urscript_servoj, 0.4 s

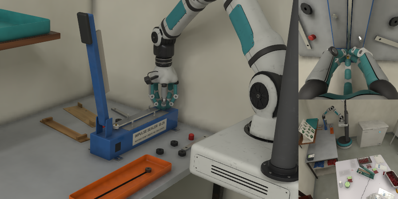R joints 21 38 92 -3 51 29, 595 -217 886, -4 -3 -100, 67 -74 0, 12, tips 0 -14 146, 13 -4 147, 8 11 146, -10 11 146, -13 -5 146. Torso joints 650. Base. Camera -454 1107 1498, 61 -72 -33, -75 -66 5
servoj([0.3681, 0.6634, 1.6139, -0.0557, 0.8841, 0.5036])
rq_move(235)
set_thumb([0.000, -0.014, 0.146])
set_index([0.013, -0.004, 0.147])
set_middle([0.008, 0.011, 0.146])
set_ring([-0.010, 0.011, 0.146])
set_little([-0.013, -0.005, 0.146])
set_torso([0.650])
set_base([0.000, 0.000, 0.0000])

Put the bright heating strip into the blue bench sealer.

servoj([0.3706, 0.6623, 1.6183, -0.0497, 0.8766, 0.4993])
rq_move(232)
set_thumb([0.000, -0.015, 0.146])
set_index([0.014, -0.004, 0.147])
set_middle([0.008, 0.012, 0.146])
set_little([-0.015, -0.005, 0.145])
set_base([0.000, 0.000, 0.0001])
